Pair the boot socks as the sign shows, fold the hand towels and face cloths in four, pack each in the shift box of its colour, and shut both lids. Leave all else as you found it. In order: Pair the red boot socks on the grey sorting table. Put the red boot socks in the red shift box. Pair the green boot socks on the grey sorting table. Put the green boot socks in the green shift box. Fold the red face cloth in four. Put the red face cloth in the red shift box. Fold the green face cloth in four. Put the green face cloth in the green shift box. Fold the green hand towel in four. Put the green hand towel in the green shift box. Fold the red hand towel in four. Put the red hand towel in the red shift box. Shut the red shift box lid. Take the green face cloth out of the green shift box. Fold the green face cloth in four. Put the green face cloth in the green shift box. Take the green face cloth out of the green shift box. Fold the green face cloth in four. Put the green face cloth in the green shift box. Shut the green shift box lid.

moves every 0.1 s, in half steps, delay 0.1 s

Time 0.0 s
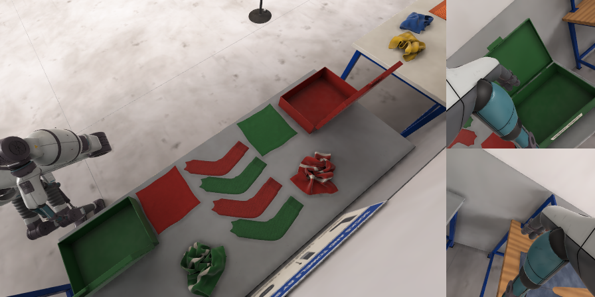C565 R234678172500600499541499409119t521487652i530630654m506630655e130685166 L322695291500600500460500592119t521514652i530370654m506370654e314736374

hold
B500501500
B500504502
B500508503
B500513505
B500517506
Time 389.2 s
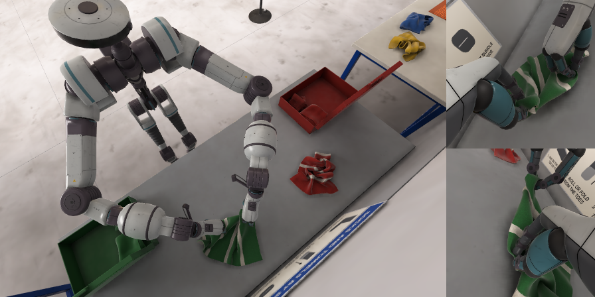C565 R469784276502600500600498500000t522548652i532568654m506564653e332714297 L508764289500600500513500599000t522450652i530427653m506431654e525708427

R499488506500500502500
R499480508m501492496
R497476510501500504500t504529487
R494478511
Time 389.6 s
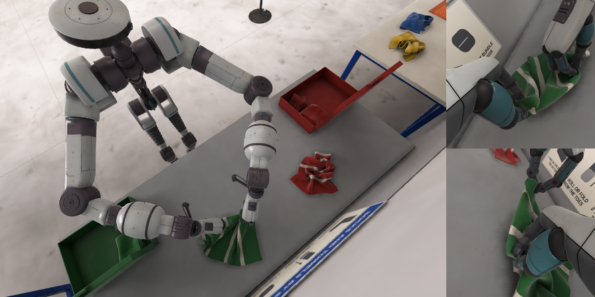C565 R469780278500600500600500500000t522549652i531568654m506565653e331712297 L508764289500600500513500599000t522450652i530427653m506431654e525708427

R492480513
R490484515
R490484515 L500500500
R490488515
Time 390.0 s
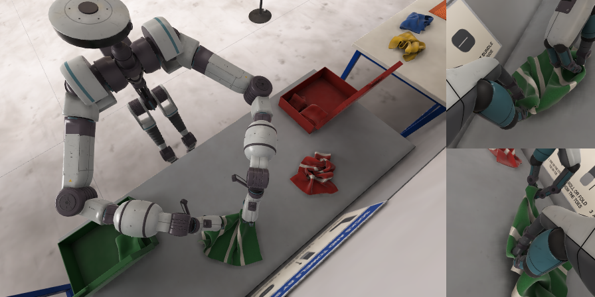C565 R467777280500600500600500500000t522549652i531568654m506565653e329711296 L508764289500600500513500599000t522450652i530427653m506431654e525708427

R492492511
R495496507
R497500506
hold
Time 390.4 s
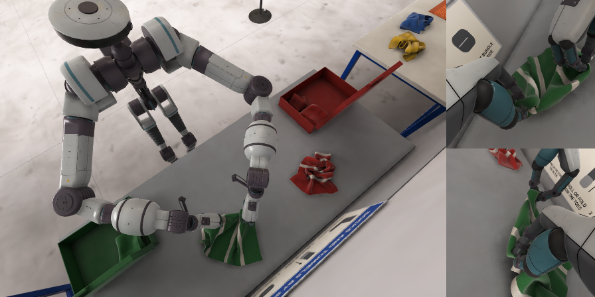C565 R465775282500600500600500500000t522549652i531568654m506565653e327710296 L508764289500600500513500599000t522450652i530427653m506431654e525708427

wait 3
R500500500
hold
hold
L502506502
L501514504
R500500500 L503522506
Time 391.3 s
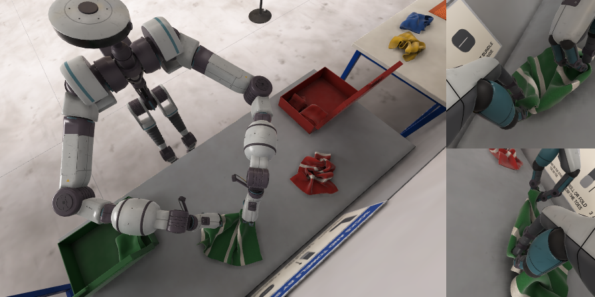C565 R465775282500600500600500500000t522549652i531568654m506565653e327711296 L509765289500600500513500599000t522450652i530427653m506431654e525709427

L505524507
L505526507
L503526506
L503524506e503504506
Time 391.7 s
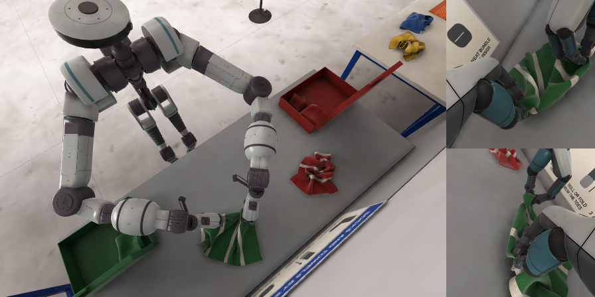C565 R465775282500600500600500500000t522549652i531568654m506565653e327710296 L509770290500600500513500599000t522450652i530427653m506431654e524712429

L503520506
L503516504
L502512502
hold
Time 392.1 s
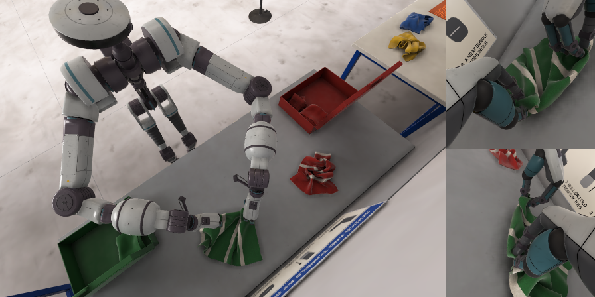C565 R465775282500600500600500500000t522549652i531568654m506565653e327711296 L510774292500600500513500599000t522450652i530427653m506431654e524712430

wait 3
Lt503474489
Lt502486494i500508497m501502498
Lt500509500i500492500m500487500
Lt499526502i500481501m500483500
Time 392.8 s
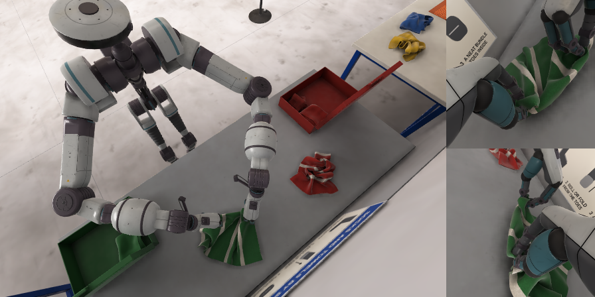C565 R465775282500600500600500500000t522549652i531568654m506565653e327711296 L510775292500600500513500599001t522450652i530427653m506430654e524712430

Lt499529502i500479501m500477500
Li500485501
Lt500508500i500495500m500492500
hold
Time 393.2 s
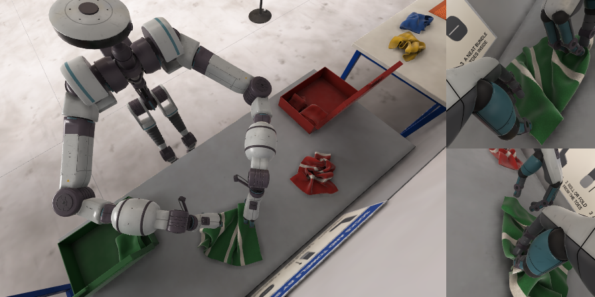C565 R465775282500600500600500500000t522549652i531568654m506565653e327711296 L510775292500600500513500599051t521478653i530406654m506407654e524712430

hold
Li500501500
hold
L500500502
L501500504
L501500504
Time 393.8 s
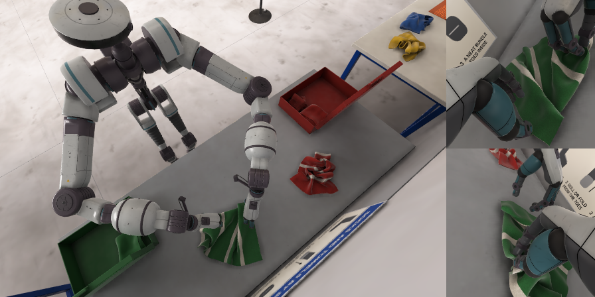C565 R465775282500600500600500500000t522549652i531568654m506565653e327711296 L510775292500600500513500599051t521478653i530407654m506407654e525712430

L501498504
hold
L501496504
L501494504
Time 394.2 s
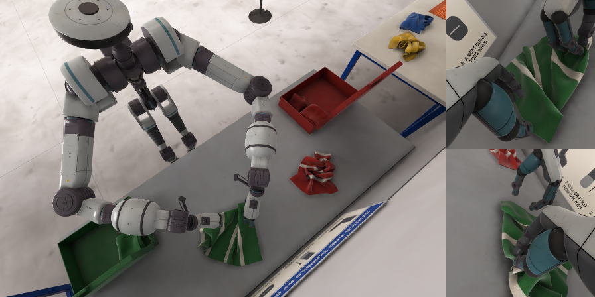C565 R465775282500600500600500500000t522549652i531568654m506565653e327711296 L510774293500600500513500599051t521478653i530407654m506407654e525712431

L501492504
L501490504
L501488504
L501482504
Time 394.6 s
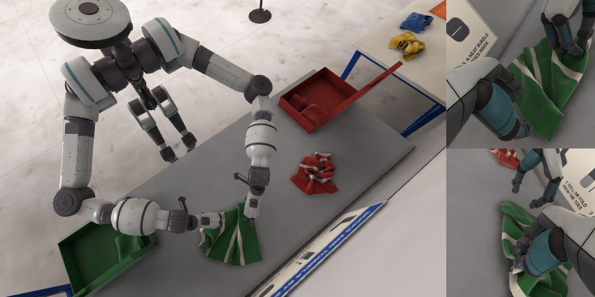C565 R465775282500600500600500500000t522549652i531568654m506565653e327711296 L511772294500600500513500599051t521478653i530407654m506407654e526711432

L501478504
L503470504
L501466504
L501462504
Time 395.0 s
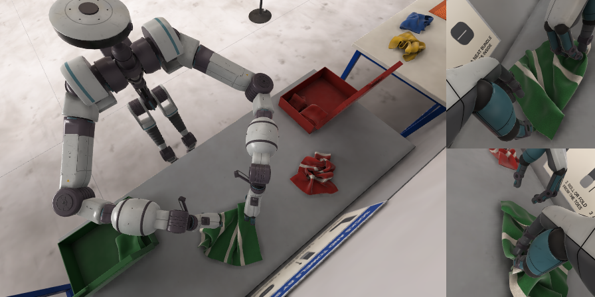C565 R465775282500600500600500500000t522549652i531568654m506565653e327711296 L511766295500600500513500599051t521478653i530407654m506407654e527709433

L500464502
L502476502
hold
hold
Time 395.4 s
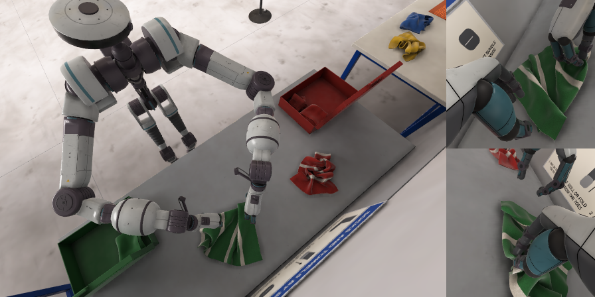C565 R465775282500600500600500500000t522549652i531568654m506565653e327711296 L511761295500600500513500599051t521478653i530407654m506407654e528707433

hold
R492498499 L500496502
R480498499 L501490504
R470498498 L503484508
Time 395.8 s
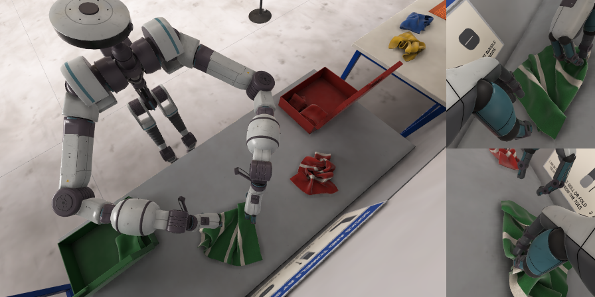C565 R464775282500600500600500500000t522549652i531568654m506565653e325711296 L512760295500600500513500599051t521478653i530407654m506407654e528707434

R464500499e466488500 L503484510e509486511
R460500499500502500500 L504484513
R460498499 L504482513
R462498499 L504482513
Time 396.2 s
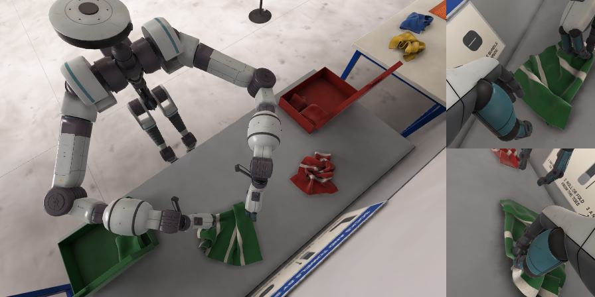C565 R455775282500600500600500499000t522549652i531568654m506565653e317709296 L512756298500600500513500599051t521478653i530407654m506407654e530704436

R462498497500502502500 L502482512
R462498499 L502484512
R460498497 L502486512
R462498499 L502488514498500500500
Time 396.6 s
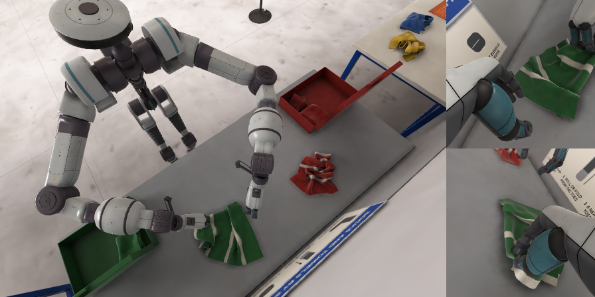C565 R447775281500600500600500498000t522549652i531568654m506565653e309707297 L513753301500600500513500599051t521478653i530407654m506407654e531703439

R460498497500502500500 L502488514
R462498499 L502488514
R460498499502502500500 L500488514
R462500499502502500500 L500490516
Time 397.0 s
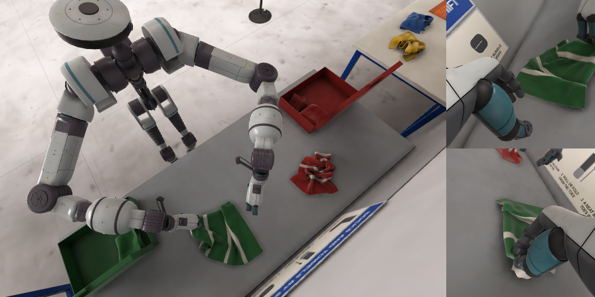C565 R439774281500600500600500497000t521549652i531568654m506565653e301706299 L513750304500600499513501599051t521478653i530407654m506407654e532702442

R462500499500504500500 L502490518
R462498499 L502488518
R460498499500502500500 L500490518
R460498499e464482509 L498492518
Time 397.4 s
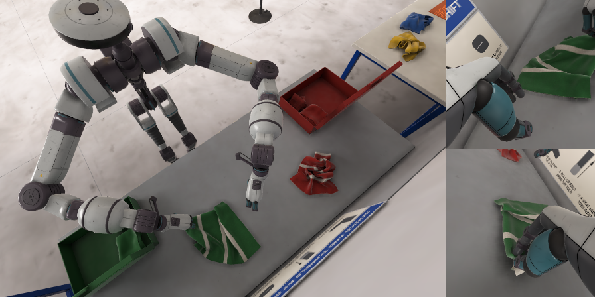C565 R430774281500600500600500495000t521549652i531568654m506565653e293704301 L513748308500600499513501599051t521478653i530407654m506407654e533701446

R462498499502502502500 L497492520
R462498499500504502500 L497490520
R462500499500504500500 L497494522
R460498499 L497494522
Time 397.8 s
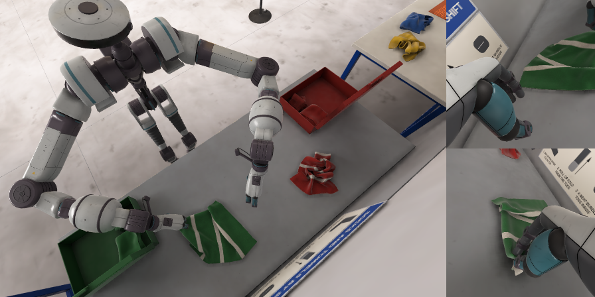C565 R422774280500600500600500493000t521549652i531568654m506565653e286701303 L513746312500600499513501599051t521478653i530407654m506407654e534700450

R462496499500502500500 L497492520
R464500497 L497494520
R470500498502502500500 L496496518
R478500499502502500500 L498498512
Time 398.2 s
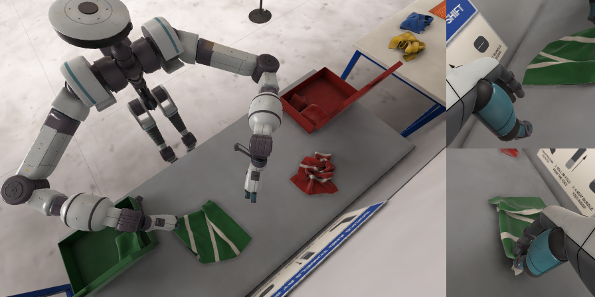C565 R414773280500600500600500491000t521549652i531568654m506565653e279698306 L512745316500600499513501599051t521478653i530407654m506407654e535700454

R486498500 L499498508
R492498499
R496500499 L500500502
hold
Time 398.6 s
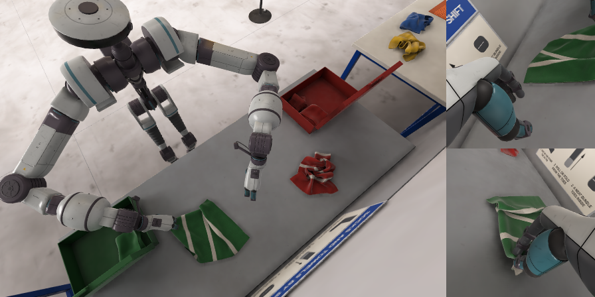C565 R412773280500600500600500491000t521549652i531568654m506565653e278698307 L512745318500600499513501599051t521478653i530407654m506407654e535700455

hold
hold
L488506496500496500500t500498500i500501500m500501500
L477512493500490500500t500497500m500500501
L463518491500484500500t501490499i500506500m500502500e498506486
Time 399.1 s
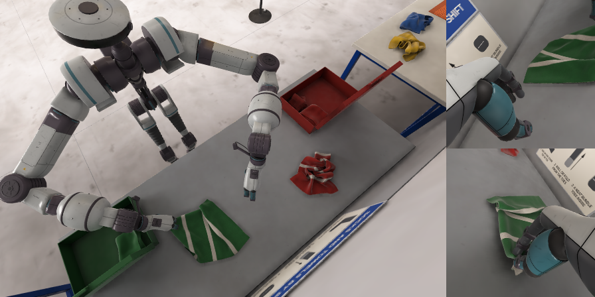C565 R412773280500600500600500491000t521549652i531568654m506565653e278698307 L509746317500600500508500600048t521476653i530408654m506407655e535701454

L455522488500482500500t500498500i500502500m500502500
L451524488500480500500t500494499i500504499m500503499
L451524488500480500500t499503500i500498500m500501500
L451526488500480498500t500503500
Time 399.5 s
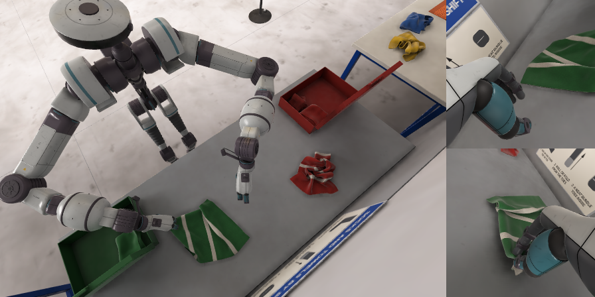C565 R412773280500600500600500491000t521549652i531568654m506565653e278698307 L498752314499600500493500600041t521472653i530411654m506409654e533704450

L451526488500480498500
L451526486500478500500
L451528488500478500500
L453528488500480498500e482522467
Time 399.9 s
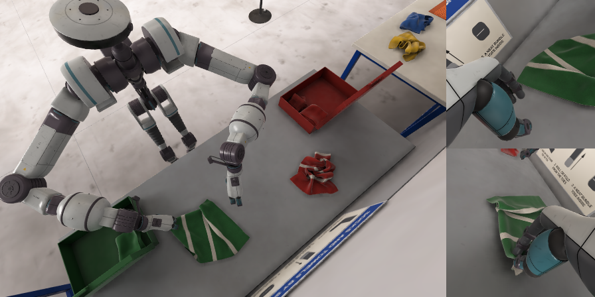C565 R412773280500600500600500491000t521549652i531568654m506565653e278698307 L489757312499600500479500598045t522474653i530409654m506409654e530710443

L453526488500480498500
L453528488500480500500
L451532490500480500500
L451526488498482498500
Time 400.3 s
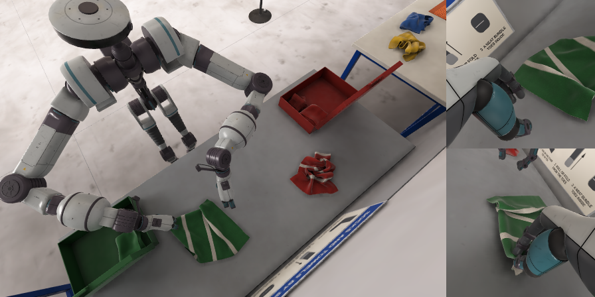C565 R412773280500600500600500491000t521549652i531568654m506565653e278698307 L479763309499600500465499594045t522474653i530409654m506409654e525716436

L451526488498482498500
L451526488498482498500e473526460
L451526488500484498500e471522460
L451528488500484500500e467526461
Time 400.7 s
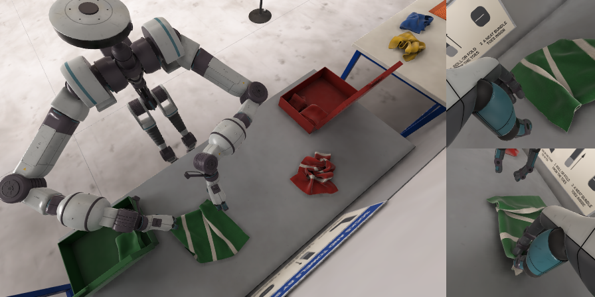C565 R412773280500600500600500491000t521549652i531568654m506565653e278698307 L469768306500600500453501588045t522474653i530409654m506409654e519722427

L455530488498482500500e467530463
L463540491498482498500e466534469
L473544492498482498500e467532475
L485544494498488498500
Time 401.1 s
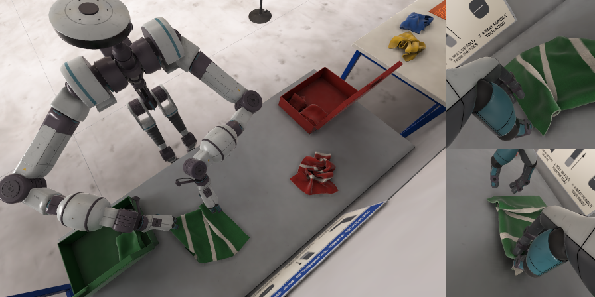C565 R412773280500600500600500491000t521549652i531568654m506565653e278698307 L461776304501600499441502581045t522475653i530409654m506409654e512728421

L492544497500492498500
L498532498
L500522500498498500500
L500512500
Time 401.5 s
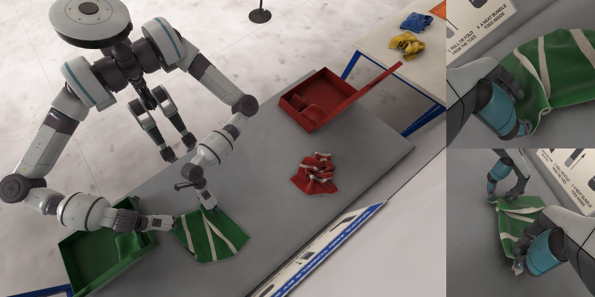C565 R412773280500600500600500491000t521549652i531568654m506565653e278698307 L460784303502600499438502579045t522475653i530409654m506409654e509732421

hold
hold
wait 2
L500502500
L500504500
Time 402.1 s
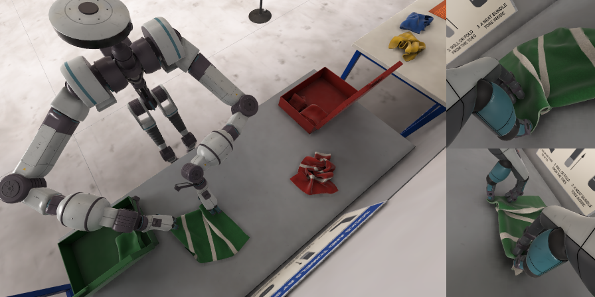C565 R412773280500600500600500491000t521549652i531568654m506565653e278698307 L460784303502600498438503578045t522475653i530409654m506409654e509733421

L500506500
L500506500
hold
L500504502
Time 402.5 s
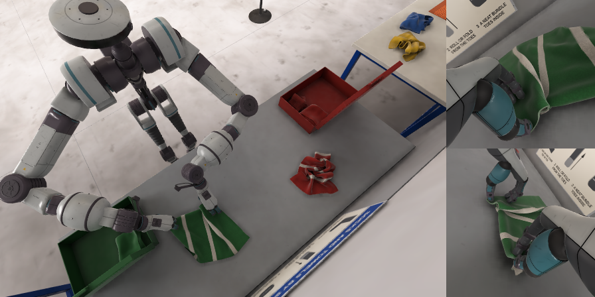C565 R412773280500600500600500491000t521549652i531568654m506565653e278698307 L460785303502600498438503578045t522475653i530409654m506409654e509733421

hold
L500504500
hold
Li499500501
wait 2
L504504503
L509504505
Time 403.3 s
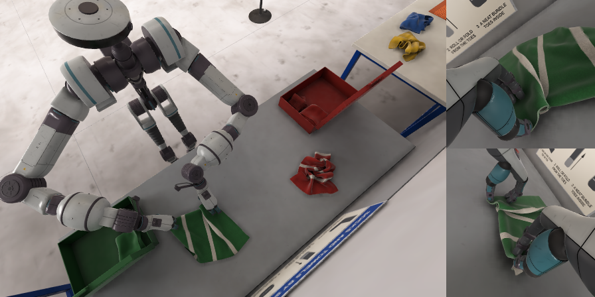C565 R412773280500600500600500491000t521549652i531568654m506565653e278698307 L460785303502600497438503579045t522475653i529410655m506409654e509733421

L515504510
L518504515
L524502517i500500499
L528502520
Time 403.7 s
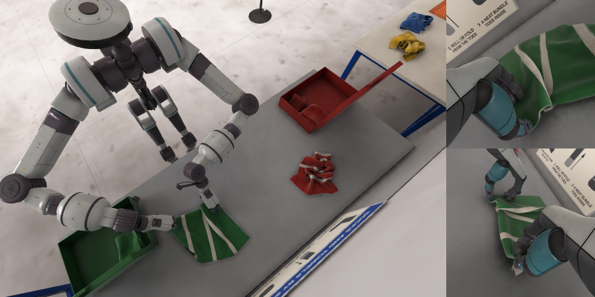C565 R412773280500600500600500491000t521549652i531568654m506565653e278698307 L463785306502600498438503579045t522475653i529409655m506409654e511733425

L530504520t499500500i501500499
L530502520
L529502522
L527504522
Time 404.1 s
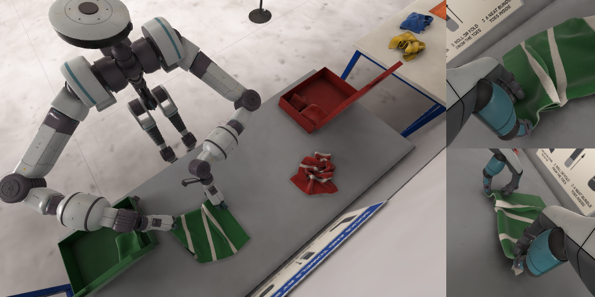C565 R412773280500600500600500491000t521549652i531568654m506565653e278698307 L469786311501600498438503579045t522475653i530409654m506409654e514732431

L530504520t499501501
L530504520i500500501
L529504522
L529504522
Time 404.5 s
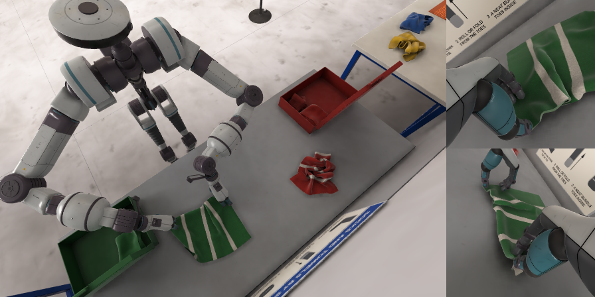C565 R412773280500600500600500491000t521549652i531568654m506565653e278698307 L475786314501600498438503578045t522475654i530409655m506409654e517732437

L530504520i499500500
L528504520
L526506518
L522504515
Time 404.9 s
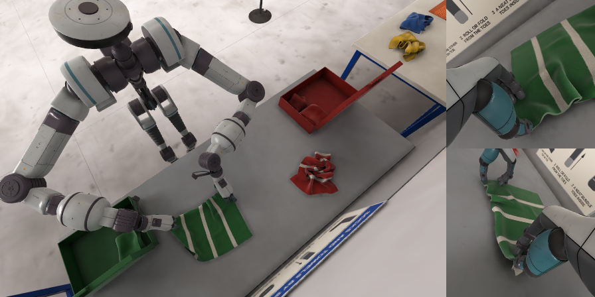C565 R412773280500600500600500491000t521549652i531568654m506565653e278698307 L480786319501600498438503578045t522475654i529410655m506409654e520730443

L515504510t498500500
Lt498500499m500500501
hold
L502504500
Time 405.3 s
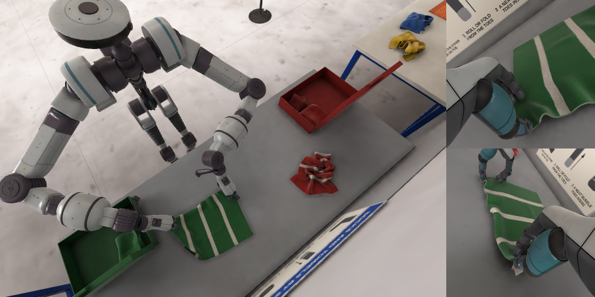C565 R412773280500600500600500491000t521549652i531568654m506565653e278698307 L483786320501600498438503578045t521475653i529410655m506409655e520730445

hold
L502504500t500497500i500504500m500504500
L504506499t500496501i500506500m500506500
L504506497
L504506497t500495500i500506500m500506499
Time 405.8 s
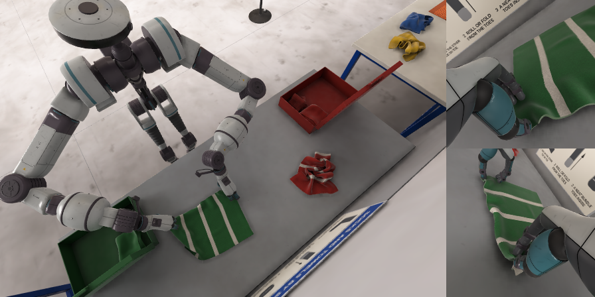C565 R412773280500600500600500491000t521549652i531568654m506565653e278698307 L483786320502600498438503578039t521473654i529414655m506414655e520730445

L504506497t500493500i500506500m500506500
L505506495i500506500m500506500
L505506495t500493500i500506500m500505500
L505506495t501493499i500507499m500506499
